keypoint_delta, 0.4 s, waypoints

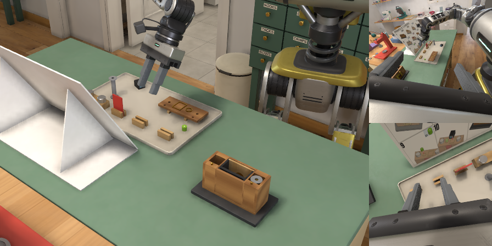R -90 605 1038, -38 87 -32, -64 0 77, 41. L 435 371 1010, -94 25 23, 32 38 87, 110. Base. Camera 734, 0 57 82, 100 0 0

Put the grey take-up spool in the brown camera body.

R405509615466502523500502543 L500500500 B500500500
